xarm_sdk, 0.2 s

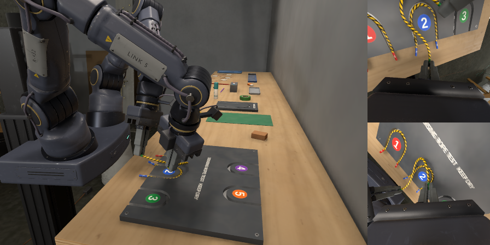R 404 -282 913, -26 27 -93, 64 -67 -38, 4. L 303 -211 913, -15 -34 -93, -37 -85 37, 4. Base. Camera 489 -828 1215, -9 94 -33, 100 9 -1
right.set_servo_cartesian([403.7, -281.9, 913.1, -157.9, -0.1, 43.8])
right.set_gripper_position(32)
left.set_servo_cartesian([302.6, -211.5, 913.0, 158.1, 0.3, -23.8])
left.set_gripper_position(31)
base.move(0.0, 0.0, 0.0)

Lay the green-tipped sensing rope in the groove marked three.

right.set_servo_cartesian([390.2, -312.1, 910.7, -158.3, 0.2, 36.9])
right.set_gripper_position(0)
left.set_servo_cartesian([299.6, -238.3, 910.4, 158.3, 0.1, -22.1])
left.set_gripper_position(0)
base.move(0.1, -0.1, 0.0)
